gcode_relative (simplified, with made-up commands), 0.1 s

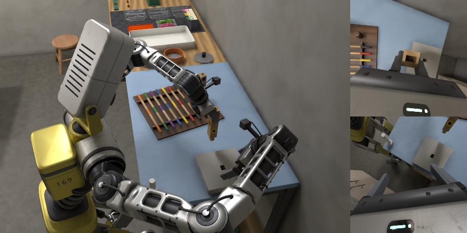R 417 -269 255, -25 47 -85, 89 46 0, 110. L 511 -17 209, 52 -10 -85, -19 -98 0, 29. Base. Camera -23 -724 1005, 34 66 -68, 89 -45 0

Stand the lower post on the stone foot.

T2 G91 G1 X-2.6 Y-22.2 Z-4.7 A0.1 B0.1 C-0.4 S0.5
